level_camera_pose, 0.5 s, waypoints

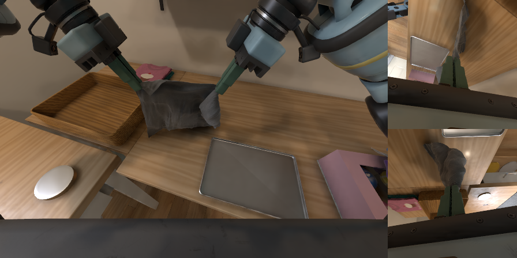R 63 175 259, -43 90 3, -6 0 -100, 1. L -135 175 272, 43 90 -2, 6 0 100, 2. Base. Head 0 52. Camera 402, 0 79 62, 100 0 0
R516544315457590503494500400001 L466544318543590498506500600002 B500500500 E500500

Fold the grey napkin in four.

R516543314458590503494500400000 L466543317542591498505500600000
